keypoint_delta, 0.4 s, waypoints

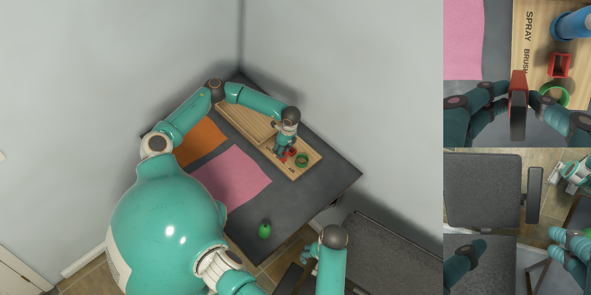R 288 1323 422, 0 100 -1, -86 0 51, 69, tips 0 -44 145, 12 43 146, -12 43 146. L 230 1426 924, 0 100 0, 77 0 64, 15, tips 0 18 145, 12 -15 146, -12 -14 146. Base. Camera 1550, -1 83 55, 100 2 0

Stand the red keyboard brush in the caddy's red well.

R500500500504500498496500502t500499500i500501500m500501500 L516500526490500492512500510t500488495i500509497m500509496 B500500500
